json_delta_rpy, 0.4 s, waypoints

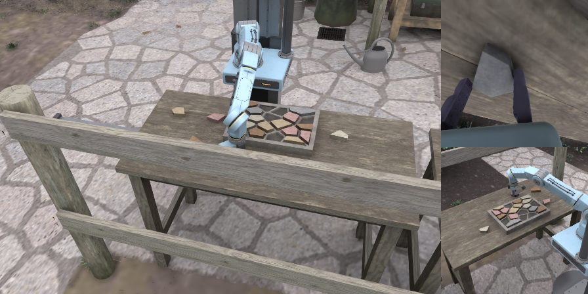R 749 139 26, 0 0 -100, -71 70 0, 59. Base. Camera 1856 490 1184, -68 -26 -69, -31 95 -6

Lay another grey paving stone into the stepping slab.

{"arm": {"position": {"x": 1.5, "y": -0.8, "z": -0.3}, "rotation": {"roll": 0.0, "pitch": -0.1, "yaw": 0.1}, "grip": 0.65}, "base": {"forward": -0.1, "left": 0.1, "turn_left": 0.0}}
